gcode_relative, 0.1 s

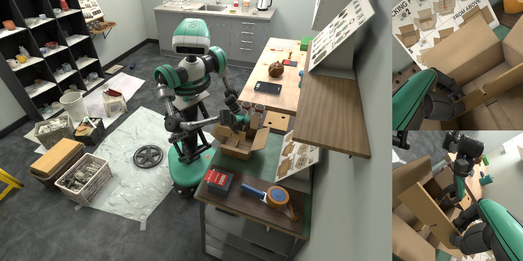R 589 -81 1080, 25 22 -94, -51 86 7, 0, tips 15 37 124, 24 53 126, 7 51 125, -10 43 56, -22 42 51. L 511 71 941, 7 -10 -99, -90 -44 -2, 0, tips 15 -41 125, 24 -56 125, 6 -56 125, -10 -43 56, -22 -42 50. Base. Camera 1168 -820 1930, -59 45 -67, 64 77 -4

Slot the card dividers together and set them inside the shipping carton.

T1 G91 G1 X0.0 Y16.6 Z-12.2 A-0.4 B-0.1 C0.6 S0.0
T2 G91 G1 X0.1 Y0.1 Z-8.5 A0.0 B0.0 C0.0 S0.2
